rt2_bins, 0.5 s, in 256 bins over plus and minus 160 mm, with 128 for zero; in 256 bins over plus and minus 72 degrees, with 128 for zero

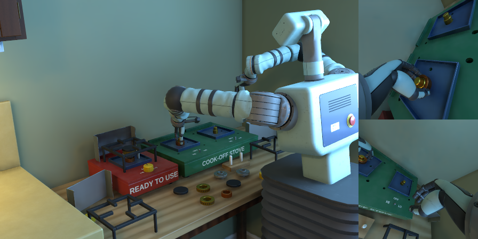R 471 -101 270, 0 0 -100, 94 -34 0, 16, tips 12 25 104, 20 54 105, 5 53 105. L 646 113 99, 1 -1 -100, -87 50 -2, 33, tips 15 -16 105, 20 -62 105, 3 -61 105. Base. Camera -732 1233 724, 74 -61 -28, -64 -77 -4

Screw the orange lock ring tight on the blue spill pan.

0 128 128 128 128 128 128 204 128 128 128 128 128 128 128 128 128 128 128 128 128 128 128 91 129 140 128 128 117 128 129 116 128 128 128 128
